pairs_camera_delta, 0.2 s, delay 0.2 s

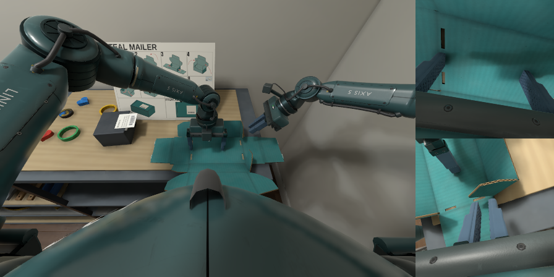R 166 -39 576, -59 48 66, 11 -76 64, 13. L -3 31 595, 0 70 71, 100 1 0, 109. Base. Head 0 52. Camera 511, 0 -62 -79

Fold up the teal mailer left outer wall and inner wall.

R: position x=+45 y=+18 z=-7 rotation rx=-15.0 ry=+30.8 rz=+21.8 grip=+43 | L: position x=-1 y=+8 z=+10 rotation rx=-0.5 ry=-1.2 rz=+0.1 grip=+1
